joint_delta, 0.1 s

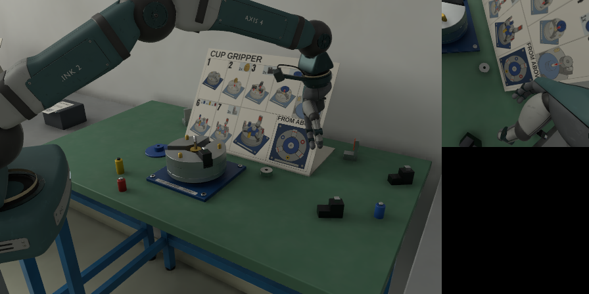R joints -10 53 55 61 -63, 713 87 120, -3 -55 -84, 35 78 -52, 68, tips 15 5 124, 24 88 126, 6 88 125. Torso joints 626. Base. Camera 303 -649 505, 21 88 -43, 97 -25 -3

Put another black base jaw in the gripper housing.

R523502520368689499t500500500i500500500m500500500
